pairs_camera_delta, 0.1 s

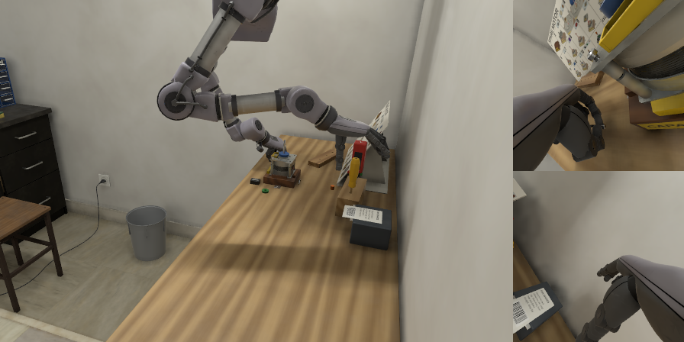R 272 -31 991, 32 90 30, 95 -31 -5, 96, tips 15 -12 123, 26 105 124, 5 106 125, -16 106 122, -40 102 103. L 89 -41 1657, 2 72 69, -96 20 -18, 0, tips 14 -40 107, 21 -50 109, 5 -45 64, -12 -42 57, -28 -40 52. Base. Camera 658, 3 -91 -41

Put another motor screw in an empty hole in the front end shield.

R: position x=+0 y=+0 z=+0 | L: position x=+1 y=-15 z=-8 rotation rx=-3.8 ry=-0.2 rz=+1.4 grip=+1 thumb thumb_x=+2 thumb_y=-3 thumb_z=-1 index index_x=+0 index_y=+4 index_z=-3 middle middle_x=+0 middle_y=+0 middle_z=+1 ring ring_x=+0 ring_y=+0 ring_z=+1 little little_x=+0 little_y=+0 little_z=+1
